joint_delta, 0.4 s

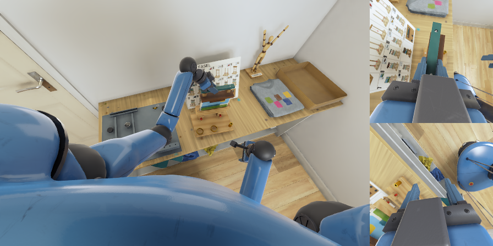R joints 6 -17 135 0 -103 85, 360 -244 889, 25 -2 -97, -97 2 -25, 66. L joints -13 31 94 33 -96 -41, 629 -32 1045, 27 -61 -75, -92 -40 0, 27. Torso joints 685. Base. Camera 94 14 1593, 47 10 -88, 21 -98 0

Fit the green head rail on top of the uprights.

L500490488499519488473 B500500500
